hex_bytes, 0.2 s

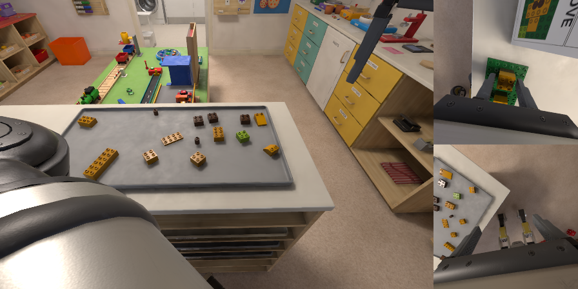R 228 112 202, 0 100 0, 76 0 -65, 110. L -652 386 272, -1 100 1, 1 -1 100, 44. Base. Head 40 46. Camera 429, 0 72 70, 100 0 0

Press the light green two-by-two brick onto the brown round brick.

80080080080080080000080480275980080080098B800800800800800
